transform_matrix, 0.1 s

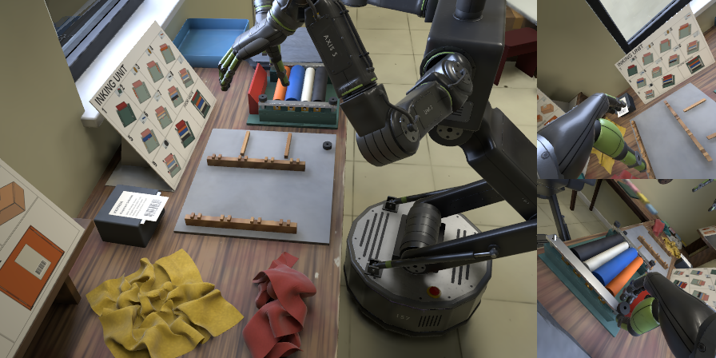R 562 -59 94, 1 0 -100, -46 89 -1, 24, tips 15 26 124, 24 65 126, 6 66 125, -10 40 66, -21 39 59. L 401 447 329, 1 0 -100, -97 -25 -1, 96, tips 15 12 123, 21 -106 124, 4 -106 125, -13 -107 122, -28 -104 102. Base. Camera 54 1219 829, 29 -68 -67, -93 -36 -5
right matrix: -0.889 -0.457 0.008 0.562 -0.457 0.889 -0.003 -0.059 -0.006 -0.006 -1.000 0.094; gripper: 0.024; thumb: 0.015 0.026 0.124; index: 0.024 0.065 0.126; middle: 0.006 0.066 0.125; ring: -0.010 0.040 0.066; little: -0.021 0.039 0.059
left matrix: 0.251 -0.968 0.007 0.401 -0.968 -0.251 0.003 0.447 -0.001 -0.007 -1.000 0.329; gripper: 0.096; thumb: 0.015 0.012 0.123; index: 0.021 -0.106 0.124; middle: 0.004 -0.106 0.125; ring: -0.013 -0.107 0.122; little: -0.028 -0.104 0.102
base: 0.000 0.000 0.000

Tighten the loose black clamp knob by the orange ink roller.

right matrix: -0.935 -0.354 0.010 0.562 -0.354 0.935 -0.002 -0.060 -0.009 -0.005 -1.000 0.094; gripper: 0.017; thumb: 0.015 0.029 0.124; index: 0.024 0.060 0.126; middle: 0.006 0.061 0.125; ring: -0.010 0.040 0.065
left matrix: 0.251 -0.968 0.006 0.401 -0.968 -0.251 0.004 0.447 -0.002 -0.007 -1.000 0.329
